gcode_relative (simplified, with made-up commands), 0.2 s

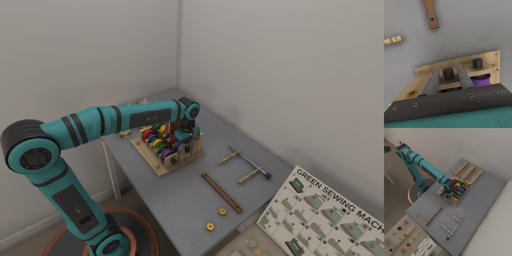R 472 167 78, 3 -8 -100, -92 -39 0, 42. Camera 246 -585 811, 24 76 -61, 96 -26 6

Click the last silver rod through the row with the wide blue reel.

G91 G1 X7.8 Y-16.4 Z4.5
